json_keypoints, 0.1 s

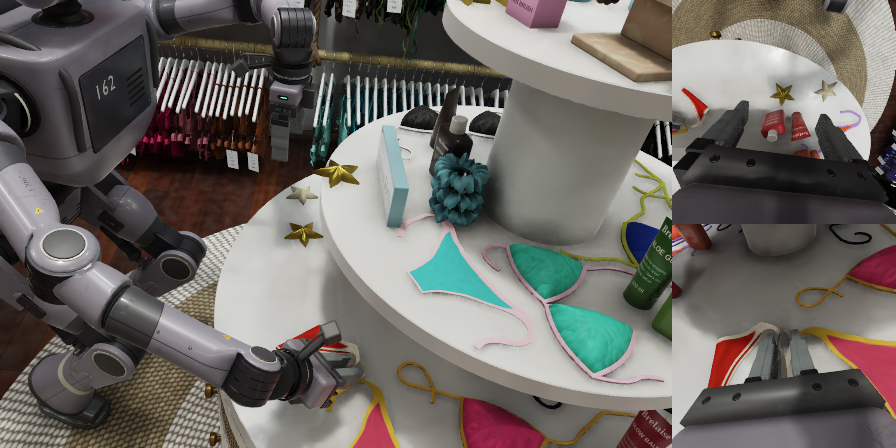R 677 -331 28, 54 63 -56, 77 -64 1, 21. L 478 -4 222, 0 0 -100, 0 100 0, 94. Camera 700 -863 743, -10 77 -63, 97 21 10
{"right": {"points": [612.9, -406.7, 95.8, 661.7, -317.9, 28.2, 693.3, -344.6, 28.8]}, "left": {"points": [477.9, -4.1, 342.0, 477.7, 52.9, 222.0, 478.0, -61.1, 222.1]}}

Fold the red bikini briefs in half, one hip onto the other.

{"right": {"points": [612.8, -406.6, 95.9, 658.6, -315.2, 28.3, 696.7, -347.4, 29.0]}}
